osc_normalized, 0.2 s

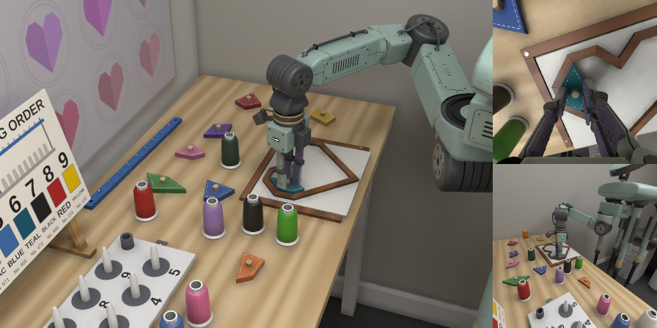R 578 48 41, 0 0 -100, -7 -100 0, 25. Base. Camera 41 964 829, 47 -67 -58, -83 -56 -2

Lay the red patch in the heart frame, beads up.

[0.033, -0.038, 0.079, 0.003, -0.009, -0.014, 0.58, 0.000, 0.000, 0.000]
